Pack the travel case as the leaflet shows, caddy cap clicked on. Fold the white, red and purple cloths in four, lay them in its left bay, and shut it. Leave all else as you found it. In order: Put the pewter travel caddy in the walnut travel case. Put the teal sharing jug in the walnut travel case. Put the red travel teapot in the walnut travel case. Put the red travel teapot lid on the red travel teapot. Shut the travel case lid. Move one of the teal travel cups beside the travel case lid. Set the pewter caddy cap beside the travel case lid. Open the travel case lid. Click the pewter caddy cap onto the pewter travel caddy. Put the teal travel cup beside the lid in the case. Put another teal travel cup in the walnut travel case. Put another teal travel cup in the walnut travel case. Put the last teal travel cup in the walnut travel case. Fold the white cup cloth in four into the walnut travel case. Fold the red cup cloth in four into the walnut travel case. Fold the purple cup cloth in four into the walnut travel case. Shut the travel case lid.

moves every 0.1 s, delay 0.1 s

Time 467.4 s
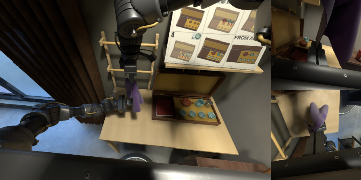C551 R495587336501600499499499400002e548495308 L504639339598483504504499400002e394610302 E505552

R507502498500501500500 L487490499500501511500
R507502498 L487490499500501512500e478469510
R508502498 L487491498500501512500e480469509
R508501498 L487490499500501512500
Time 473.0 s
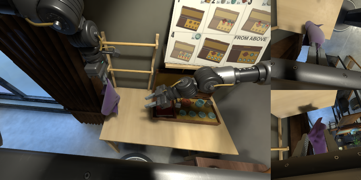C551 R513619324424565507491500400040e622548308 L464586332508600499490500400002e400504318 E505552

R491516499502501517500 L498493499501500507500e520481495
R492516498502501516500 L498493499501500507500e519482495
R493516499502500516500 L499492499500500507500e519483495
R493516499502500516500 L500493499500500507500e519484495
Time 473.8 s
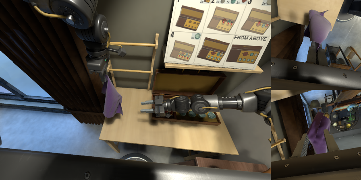C551 R507630324405531508491500400040e625576300 L463582332491600500491500400002e412492315 E505552

R499500499
hold
hold
L502500500
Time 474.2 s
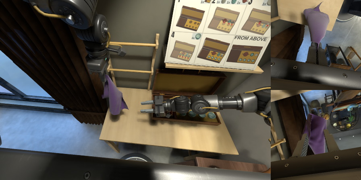C551 R508630324405531508491500400040e626576300 L463582332492600500491500400002e413492315 E505552

hold
hold
hold
hold
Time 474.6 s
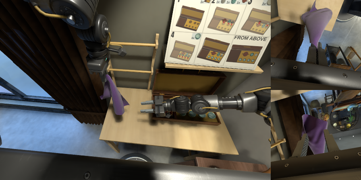C551 R508630324405531508491500400040e626576300 L464582332492600500491500400002e413492315 E505552

hold
hold
hold
hold
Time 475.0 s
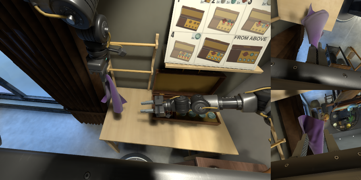C551 R508630324405531508491500400040e625576300 L464582332492600500491500400002e413492315 E505552

hold
hold
hold
hold
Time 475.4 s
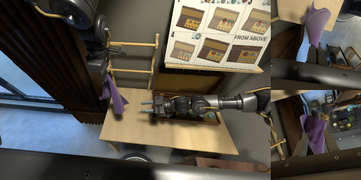C551 R508630324405531508491500400040e626576300 L464582332492600500491500400002e413492315 E505552

hold
hold
hold
hold
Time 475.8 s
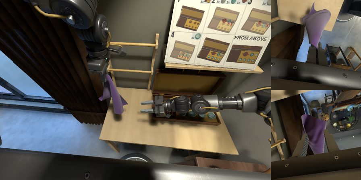C551 R508630324405531508491500400040e626576300 L464582332492600500491500400002e413492315 E505552

hold
hold
hold
hold
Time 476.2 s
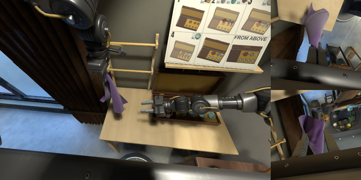C551 R508630324405531508491500400040e626576300 L464582332492600500491500400002e413492315 E505552

hold
hold
hold
hold
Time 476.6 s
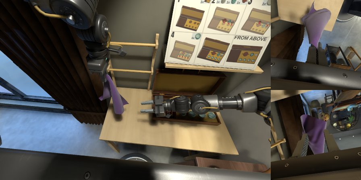C551 R508630324405531508491500400040e626576300 L464582332492600500491500400002e413492315 E505552

hold
hold
hold
hold
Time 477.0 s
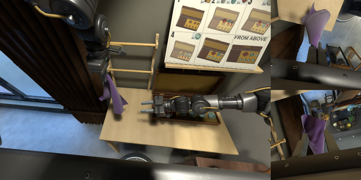C551 R508630324405531508491500400040e626576300 L464582332492600500491500400002e413492315 E505552

hold
hold
hold
hold
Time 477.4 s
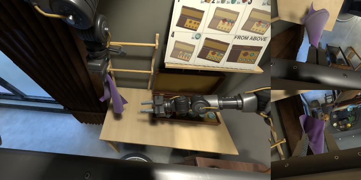C551 R508630324405531508491500400040e626576300 L464582332492600500491500400002e413492315 E505552

hold
hold
hold
hold
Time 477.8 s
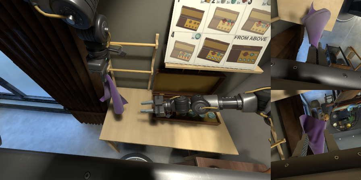C551 R508630324405531508491500400040e626576300 L464582332492600500491500400002e413492315 E505552

hold
hold
hold
hold
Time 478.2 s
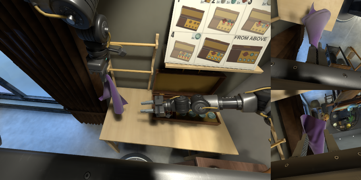C551 R508630324405531508491500400040e626576300 L464582332492600500491500400002e413492315 E505552

hold
hold
hold
hold
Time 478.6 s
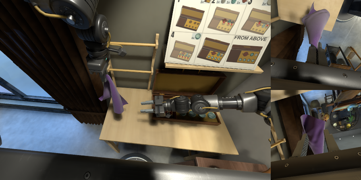C551 R508630324405531508491500400040e626576300 L464582332492600500491500400002e413492315 E505552

hold
hold
hold
hold
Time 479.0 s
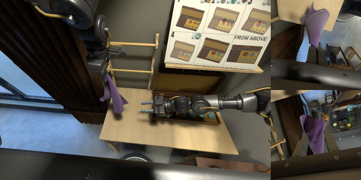C551 R508630324405531508491500400040e626576300 L464582332492600500491500400002e413492315 E505552

hold
hold
hold
hold
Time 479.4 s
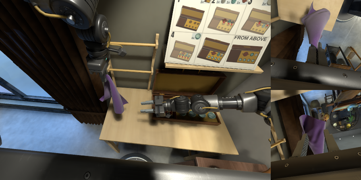C551 R508630324405531508491500400040e626576300 L464582332492600500491500400002e413492315 E505552

hold
hold
hold
hold
hold
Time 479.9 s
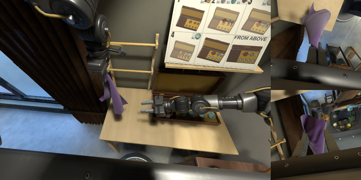C551 R508630324405531508491500400040e626576300 L464582332492600500491500400002e413492315 E505552

hold
hold
hold
hold
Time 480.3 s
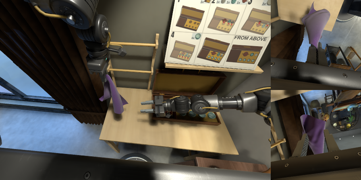C551 R508630324405531508491500400040e626576300 L464582332492600500491500400002e413492315 E505552

hold
hold
L498500504502502505500e514491497
L496501508503505509500e527485495
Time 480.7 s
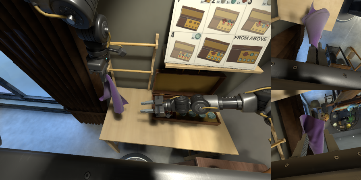C551 R508630324405531508491500400040e626576300 L464582332491600500491500400002e413492315 E505552

L496501510504506512500e532486496
L496501509504506512500e530492498
L495501510504506512500e530494499
L494501510503506511500e531492496
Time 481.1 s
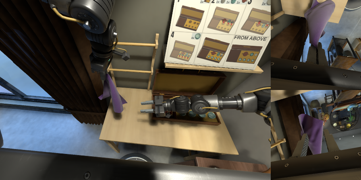C551 R507630324405531508491500400040e625576300 L461582336476597507482503402002e424488314 E505552

L495501509503506511500e533490493
L495500509504505511500e533493494
L496499509504505511500e530498497
L496500510504506511500e528501499
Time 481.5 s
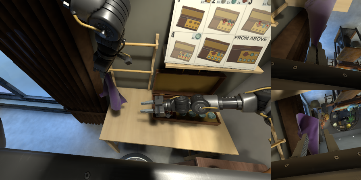C551 R508630324405531508491500400040e626576300 L460583340462591514474504403002e437485312 E505552

L496501510503506511500
L495501510503506511500
L495500510504506511500e531502494
L496500510504506512500e535500490
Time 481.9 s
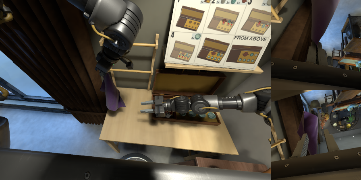C551 R508630324405531508491500400040e626576300 L458583344449584521466503406002e448486311 E505552

L497499510504506512500e533502492
L497499509504506511500e528506496
L496500510504506511500
L496500510503505510500
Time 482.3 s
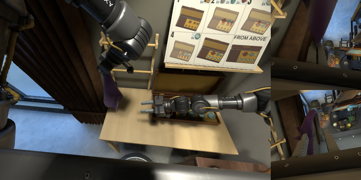C551 R507630324405531508491500400040e625576300 L456583348438573530458502409002e460487309 E505552

L498500506502503507500
hold
hold
hold
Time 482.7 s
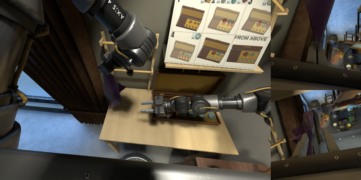C551 R508630324405531508491500400040e625576300 L456583350434567534454500411002e467489308 E505552

L499500500
hold
hold
L498500500
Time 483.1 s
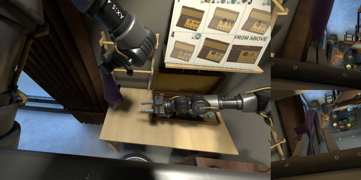C551 R508630324405531508491500400040e626576300 L455583350434567534454500411002e467489308 E505552

L498500500
hold
hold
hold
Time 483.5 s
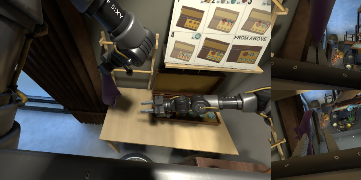C551 R508630324405531508491500400040e626576300 L455583351434567534454500411002e467489309 E505552

hold
hold
hold
hold
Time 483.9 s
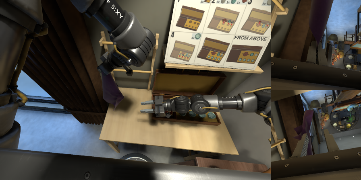C551 R508630324405531508491500400040e625576300 L455583351434567534454500411002e467489309 E505552

hold
hold
hold
hold
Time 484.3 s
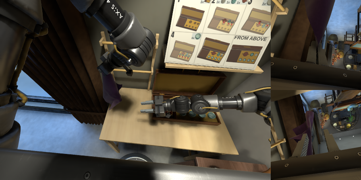C551 R508630324405531508491500400040e626576300 L455583351434567534454500411002e467489309 E505552

hold
hold
hold
hold
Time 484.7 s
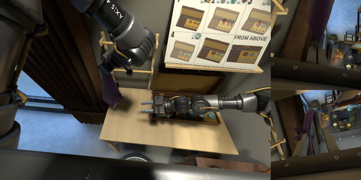C551 R508630324405531508491500400040e626576300 L455583351434567534454500411002e467489309 E505552

hold
hold
hold
hold
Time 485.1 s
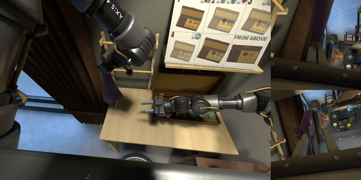C551 R508630324405531508491500400040e625576300 L455583351434567534454500411002e467489309 E505552

hold
hold
hold
hold
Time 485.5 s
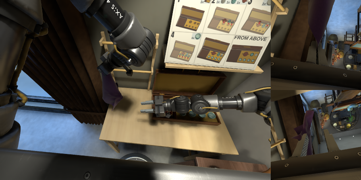C551 R508630324405531508491500400040e626576300 L455583351434567534454500411002e467489309 E505552

hold
hold
hold
hold
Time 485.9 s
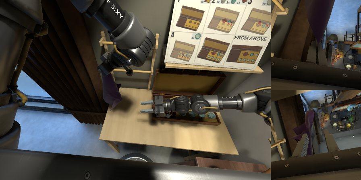C551 R508630324405531508491500400040e626576300 L455583351434567534454500411002e467489309 E505552

hold
hold
hold
hold
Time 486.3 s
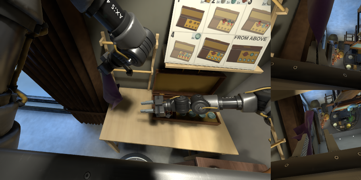C551 R508630324405531508491500400040e626576300 L455583351434567534454500411002e467489309 E505552

hold
hold
hold
hold
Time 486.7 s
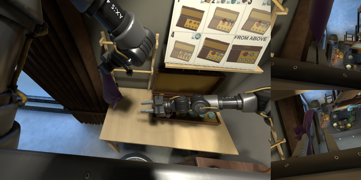C551 R508630324405531508491500400040e626576300 L455583351434567534454500411002e467489309 E505552

hold
hold
hold
hold
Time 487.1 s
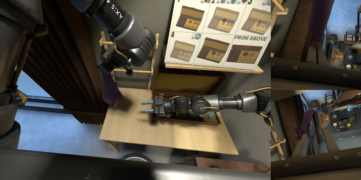C551 R508630324405531508491500400040e626576300 L455583351434567534454500411002e467489309 E505552

hold
hold
hold
hold
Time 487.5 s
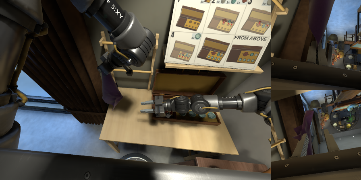C551 R508630324405531508491500400040e626576300 L455583351434567534454500411002e467489309 E505552

hold
hold
hold
hold
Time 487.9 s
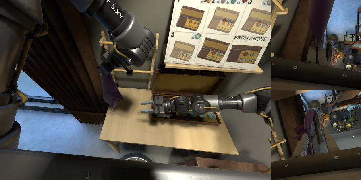C551 R508630324405531508491500400040e626576300 L455583351434567534454500411002e467489309 E505552

hold
hold
hold
hold
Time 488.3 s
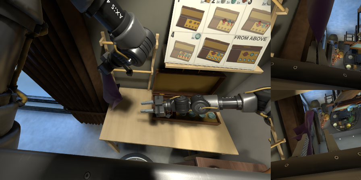C551 R508630324405531508491500400040e626576300 L455583351434567534454500411002e467489309 E505552

hold
L500500500500501500500
R501500503500501501500 L501500500499506499500
R501500505500501502500 L502500501499512499500
R501500507500501503500 L502499501499515498500
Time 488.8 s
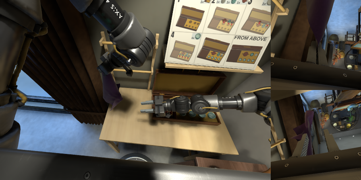C551 R508630324405531509491500400040e625576300 L455583351435567536452500412002e466489308 E505552

R500499507501501503500 L501500501499515498500
R501499507501502503500 L501500501499515498500
R501500506500502503500 L502500501499515499500
R501500507500501503500 L503499501499515499500
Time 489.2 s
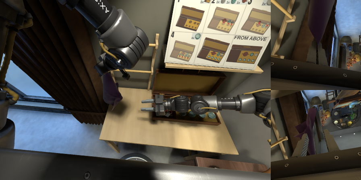C551 R508630327404527511489500401040e626578299 L456583351446569548434500425002e461485308 E505552

R501500507501501503500 L502500501499514499500e488492497
R501500507501501503500 L502500501499515499500
R501500506500501503500 L502500501499515499500
R501500507500502502500 L502500501498515499500
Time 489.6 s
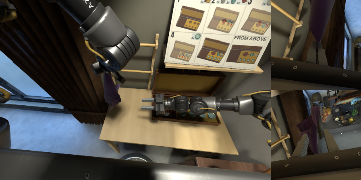C551 R509630330403523512487500401040e625580298 L457583352457570557420500440002e456483306 E505552

R501500507500502502500 L501500501498515499500e473500505
R501500507501501503500 L502500502499515499500e470504509
R501500507501501503500 L502500502500515499500
R501500507501501503500 L501500502500515500500
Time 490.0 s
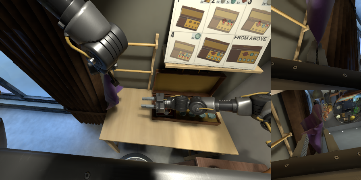C551 R509630333403519514486500401040e625582298 L458583352471572563409500458002e445482308 E505552

R501500507500501503500 L502500501500515500500
R501500507500501503500 L502500501500514500500
R501499507501502503500 L502500501500515500500
R501500507501502503500 L502500501500515500500
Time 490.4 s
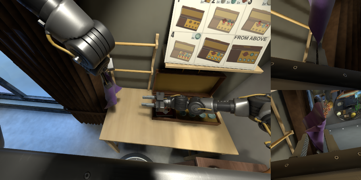C551 R510630336402515516484500401040e624584298 L459583353485572568402500478002e435483310 E505552

R501500507500501503500 L502500501500515500500
R501499507500501503500 L502500501500515499500
R501500507501501503500 L502500501500515499500
R501500506501502502500 L501500501500515500500
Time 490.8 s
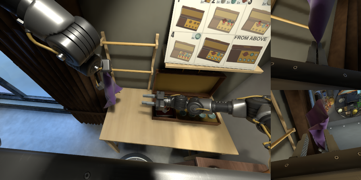C551 R510630339402511518482500402040e624586297 L460583353500572569400500499002e422486311 E505552

R501500506501502502500 L501500501500514500500
R501499504500501502500 L501499501500509500500
hold
R501500500
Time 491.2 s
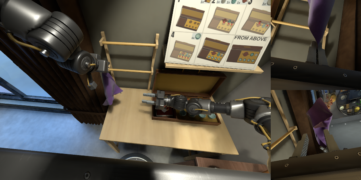C551 R511630341402508520480501402040e623588296 L460583354512572568402500517002e407491311 E505552

L502500499
hold
hold
hold
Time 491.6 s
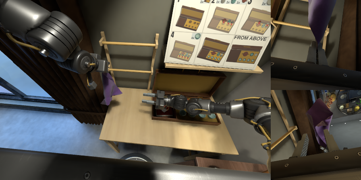C551 R511630341402507519480500402040e622588296 L460583354512572568402500518002e407491311 E505552

R499500500
R499500500 L500500499
hold
L501500499
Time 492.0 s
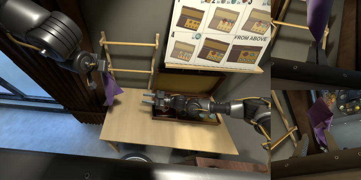C551 R510630341402507520480500402040e623588296 L460583354512572568402500518002e407491311 E505552

hold
hold
hold
hold
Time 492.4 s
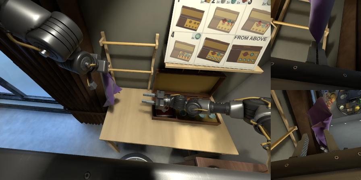C551 R510630341402507520480500402040e623588296 L460583354512572568402500518002e407491311 E505552

hold
hold
hold
hold
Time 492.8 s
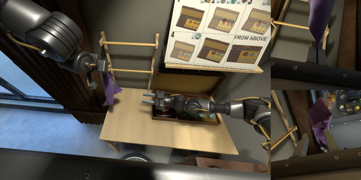C551 R510630341402507520480500402040e623588296 L460583354512572568402500518002e407491311 E505552

hold
hold
hold
hold
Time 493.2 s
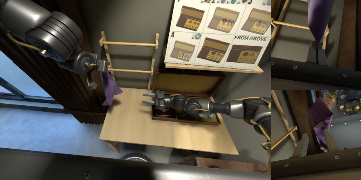C551 R510630341402507520480500402040e623588296 L460583354512572568402500518002e407491311 E505552

hold
hold
hold
hold
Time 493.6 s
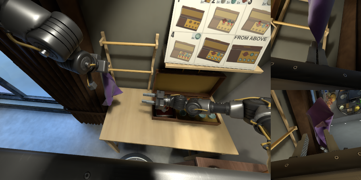C551 R510630341402507520480500402040e623588296 L460583354512572568402500518002e407491311 E505552

hold
hold
hold
hold
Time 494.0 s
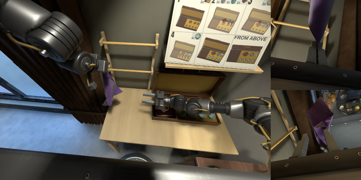C551 R510630341402507520480500402040e623588296 L460583354512572568402500518002e407491311 E505552

hold
hold
hold
hold
